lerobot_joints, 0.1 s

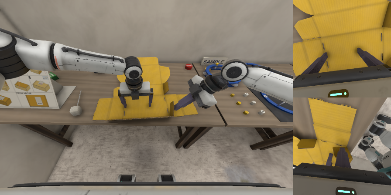R joints 71 59 -74 113 98 -68 132, 429 -147 841, 6 49 -87, -99 -10 -12, 0. L joints 101 17 -113 94 92 -69 79, 481 51 796, 13 1 -99, 5 -100 0, 127. Torso joints 275. Base. Head 0 49. Camera 146 0 1241, 66 0 -75, 0 -100 0
{"right_j1.pos": 71.3, "right_j2.pos": 59.5, "right_j3.pos": -73.9, "right_j4.pos": 113.1, "right_j5.pos": 97.6, "right_j6.pos": -68.4, "right_j7.pos": 132.2, "right_grip.pos": 0, "left_j1.pos": 101.0, "left_j2.pos": 17.2, "left_j3.pos": -112.5, "left_j4.pos": 93.9, "left_j5.pos": 92.2, "left_j6.pos": -68.8, "left_j7.pos": 78.7, "left_grip.pos": 100, "t1.pos": 275.0, "forward.pos": 0.0, "left.pos": 0.0, "turn_left.pos": 0.0, "pan.pos": 0.0, "tilt.pos": 48.9}

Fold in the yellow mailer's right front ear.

{"right_j1.pos": 75.4, "right_j2.pos": 48.7, "right_j3.pos": -75.3, "right_j4.pos": 107.7, "right_j5.pos": 98.5, "right_j6.pos": -76.5, "right_j7.pos": 141.7, "right_grip.pos": 0, "left_j1.pos": 99.8, "left_j2.pos": 16.7, "left_j3.pos": -113.6, "left_j4.pos": 93.6, "left_j5.pos": 91.4, "left_j6.pos": -68.4, "left_j7.pos": 78.3, "left_grip.pos": 100, "t1.pos": 274.1, "forward.pos": 0.0, "left.pos": 0.0, "turn_left.pos": 0.0, "pan.pos": 0.0, "tilt.pos": 48.9}
